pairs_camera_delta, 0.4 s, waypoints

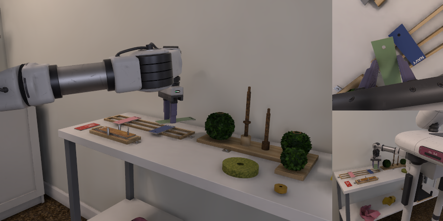R 14 28 1016, -1 98 22, -42 -20 88, 41. Base. Camera 1105, 0 -97 -23

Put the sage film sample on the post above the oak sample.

position x=-39 y=-2 z=-3 rotation rx=-0.6 ry=+48.9 rz=+11.0 grip=-10 | base forward=+0 left=+0 turn_left=+0.0
